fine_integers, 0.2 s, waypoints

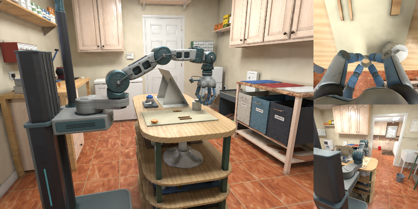R 736 -7 85, 0 0 -100, 74 67 0, 27, tips 0 -23 157, 24 0 157, 0 23 157, -23 0 157. Base. Camera 216 -1033 356, 20 95 -25, 98 -21 -2
73577,-718,8450,-12738,-28655,-12,2711,0,-2319,15698,2355,0,15662,0,2292,15721,-2267,0,15693,0,0,0

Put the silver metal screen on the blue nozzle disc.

71349,-377,11436,-12739,-28656,-7,1227,0,-1625,15389,1354,0,15210,0,1135,15193,-1217,0,15202,0,1,0
